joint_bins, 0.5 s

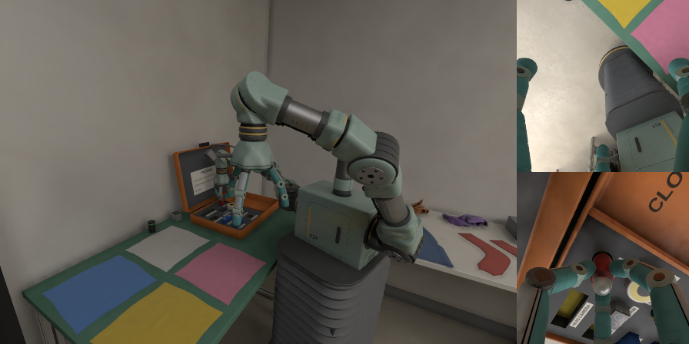R joints 87 125 -74 94 -134 129 -6, 78 -696 83, 0 0 -100, -34 94 0, 20, tips 0 -18 146, 15 8 146, -17 10 146. L joints 141 0 -109 50 -95 142 -95, 453 -1 396, 0 0 -100, 0 -100 0, 142, tips 0 82 147, 71 -41 147, -71 -41 147. Torso joints 263. Base. Camera 782 381 622, -65 -71 -28, -74 67 4

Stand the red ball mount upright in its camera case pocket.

136 129 117 130 128 120 133 9 128 128 128 128 128 128 128 128 128 128 128 128 128 128 128 128 255 128 128 128 128 128 128 128 128 128 128 128 128 128
